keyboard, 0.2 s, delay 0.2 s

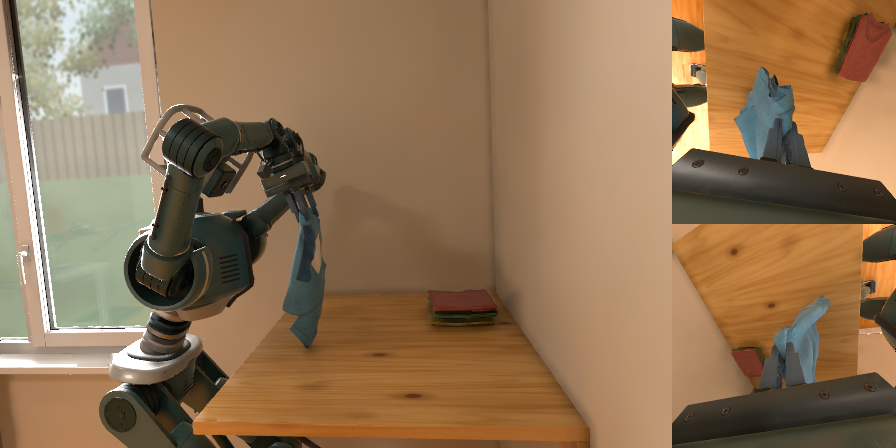R -86 105 1191, 32 95 5, -94 31 17, 6. L -70 113 1327, 31 94 -12, 94 -32 -11, 7. Base. Camera 451, -1 11 99, 100 6 0

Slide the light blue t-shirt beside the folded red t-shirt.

R> a19 w3 j2 x1 L> a19 f1 w3 j2 x2
